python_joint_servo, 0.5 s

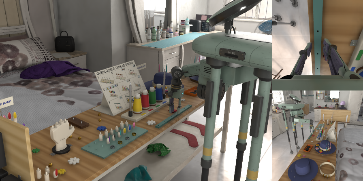R joints 81 103 -94 135 -83 78 -54, 554 -76 41, -1 0 -100, 96 29 0, 36. Torso joints 621. Base. Camera -741 1205 786, 76 -57 -32, -60 -80 0
arm.servo_j([1.406, 1.801, -1.641, 2.363, -1.450, 1.360, -0.934])
arm.gripper.move(0.036)
torso.move(0.621)
base.move(0.000, 0.000, 0.000)

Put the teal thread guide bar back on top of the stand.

arm.servo_j([1.393, 1.777, -1.700, 2.362, -1.507, 1.335, -0.923])
